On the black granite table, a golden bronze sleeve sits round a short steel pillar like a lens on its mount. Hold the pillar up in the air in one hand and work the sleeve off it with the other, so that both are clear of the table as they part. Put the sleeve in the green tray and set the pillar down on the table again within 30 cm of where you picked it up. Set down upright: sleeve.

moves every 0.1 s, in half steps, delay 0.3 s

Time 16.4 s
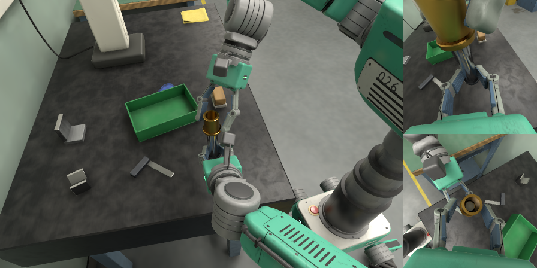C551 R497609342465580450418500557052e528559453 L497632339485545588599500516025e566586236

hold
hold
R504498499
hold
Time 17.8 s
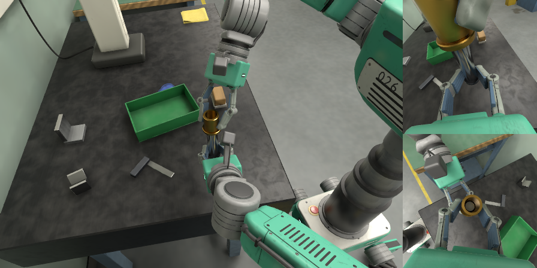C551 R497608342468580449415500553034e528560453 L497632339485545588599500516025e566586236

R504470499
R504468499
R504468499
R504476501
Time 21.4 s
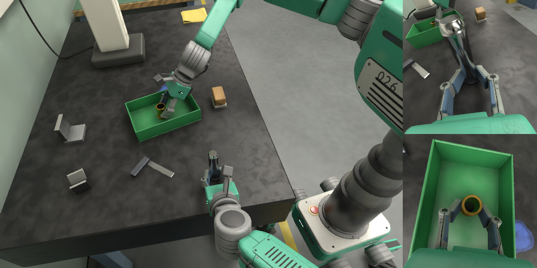C551 R455659403443580481469500595034e533586477 L496659339485544589599500516025e565606238

hold
hold
hold
hold
R504492499 L503498495
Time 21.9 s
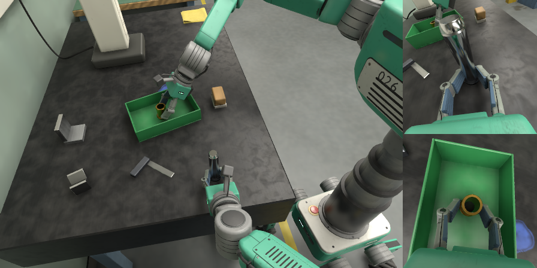C551 R455660403443580481469500595051e533586477 L497659339485544589599500516029e565606238

R510474501 L506494477
R519452505 L511488457
R527432507 L515478440
R531422508 L518472430
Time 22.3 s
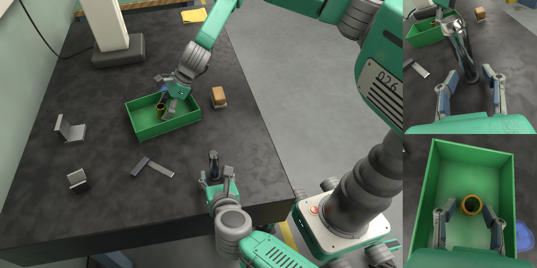C551 R455659403443580481469500595055e533586477 L497659338485544589599500516050e565606238

R531422508 L515466432
R529428507 L513462441e525486467
R523438506 L510464453
R517450504 L509468463
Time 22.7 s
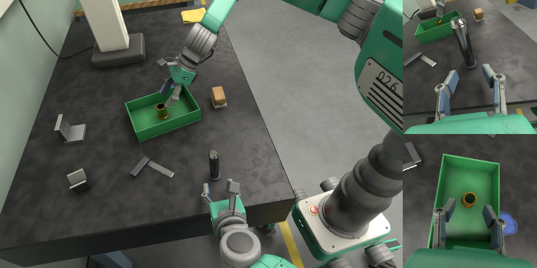C551 R460645404443580481469500595055e538582482 L499655325485544589599500517050e570603229

R512472503 L505480479
L504492493
hold
hold
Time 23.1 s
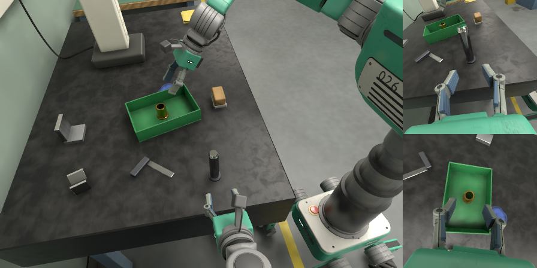C551 R465634406443580481469500595055e543579486 L501649316485544589599500517050e576599222

hold
hold
hold
hold
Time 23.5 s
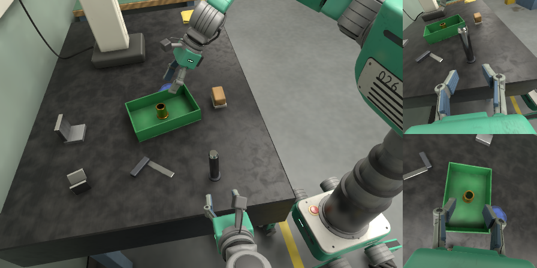C551 R465633406443580481469500595055e543578486 L501648315485544589599500516050e576598222

hold
hold
hold
hold
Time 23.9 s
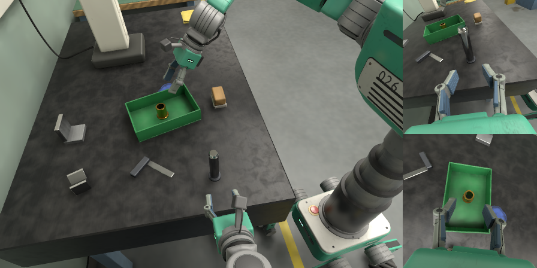C551 R465633406443580481469500595055e543578486 L501648315485544589599500516050e576598222

hold
hold
hold
hold
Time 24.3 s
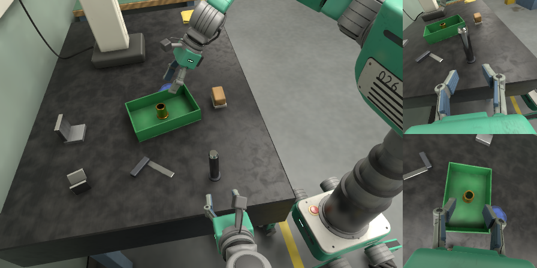C551 R465633406443580481469500595055e543578486 L501648315485544589599500516050e576598222

done
